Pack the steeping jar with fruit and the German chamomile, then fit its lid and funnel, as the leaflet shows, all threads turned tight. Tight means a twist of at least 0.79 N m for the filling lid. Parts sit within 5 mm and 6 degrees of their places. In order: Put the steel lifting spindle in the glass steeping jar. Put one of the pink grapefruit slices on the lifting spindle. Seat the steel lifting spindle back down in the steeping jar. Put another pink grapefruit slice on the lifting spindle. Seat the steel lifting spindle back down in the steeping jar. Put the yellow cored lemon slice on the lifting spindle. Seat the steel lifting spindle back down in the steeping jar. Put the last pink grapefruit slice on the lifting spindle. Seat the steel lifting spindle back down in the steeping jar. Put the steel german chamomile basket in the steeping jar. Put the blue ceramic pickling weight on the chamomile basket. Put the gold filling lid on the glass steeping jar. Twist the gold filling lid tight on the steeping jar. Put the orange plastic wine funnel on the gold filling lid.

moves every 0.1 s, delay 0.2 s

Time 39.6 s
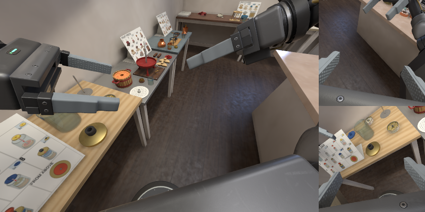C549 R522533313420557520545535582110e631526310 L480533292584544532538495408110e365495244 E487549

B501500480
R499500500 B500500489
L498499499 B502500500
R498500500 B505500511
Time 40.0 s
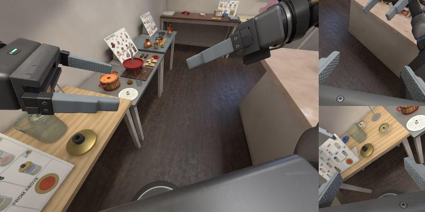C549 R522533313420557520545535582110e630526312 L480533292584544532538495408110e365495242 E487549

B510500523
Le503496496 B515500533
Le508487488 B521501544
Le514478481 B526501554
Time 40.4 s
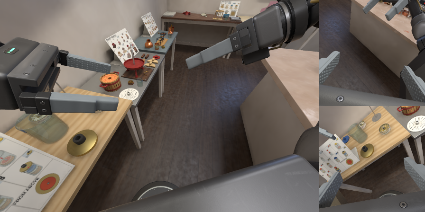C549 R522533313420557520545535582110e628526316 L479533292584544532538495408110e364495241 E487549

R499500501 L499500500e516477481 B530502562
R498500501 Le510485488 B532502568
B535502575
B537503579
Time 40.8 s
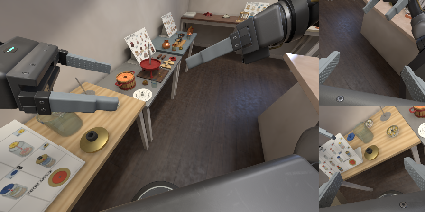C549 R521533313420557520545535582110e629526313 L479533292584544532538495408110e369488235 E487549

B540503584
L498500501 B540503584
B540503582
B539503583
